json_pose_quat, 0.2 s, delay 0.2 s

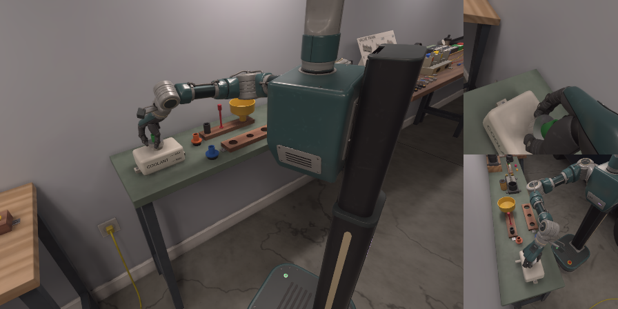R 615 93 920, -1 1 -100, 99 12 0, 34, tips 23 25 123, 24 69 125, 9 78 125, -10 41 57, -21 40 52. Base. Camera -143 574 1389, 52 -66 -54, -80 -59 -6
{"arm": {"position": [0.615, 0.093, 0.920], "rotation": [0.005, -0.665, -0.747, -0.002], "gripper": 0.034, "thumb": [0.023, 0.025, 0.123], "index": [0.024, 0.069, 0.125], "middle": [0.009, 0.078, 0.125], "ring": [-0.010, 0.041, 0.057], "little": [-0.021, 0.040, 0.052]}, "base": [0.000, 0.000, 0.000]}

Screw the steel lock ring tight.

{"arm": {"position": [0.616, 0.081, 0.919], "rotation": [-0.002, -0.679, -0.734, 0.004], "gripper": 0.021, "thumb": [0.021, 0.028, 0.123], "index": [0.024, 0.068, 0.125], "middle": [0.009, 0.075, 0.126], "ring": [-0.010, 0.042, 0.056], "little": [-0.021, 0.041, 0.051]}, "base": [0.000, 0.000, -0.001]}
